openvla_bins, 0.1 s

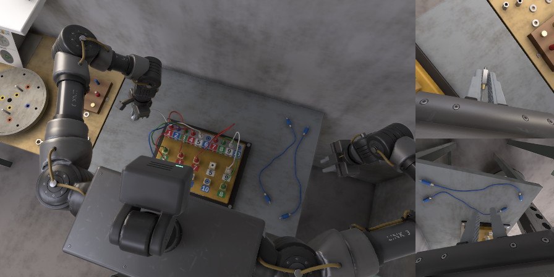R 410 94 1044, -26 32 91, 12 95 -30, 21. L -293 -91 1210, -37 43 82, -38 -88 29, 13. Base. Camera 1238, -4 -30 -95

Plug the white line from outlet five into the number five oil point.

128 128 128 128 128 128 49 133 119 117 133 140 124 0 128 128 128
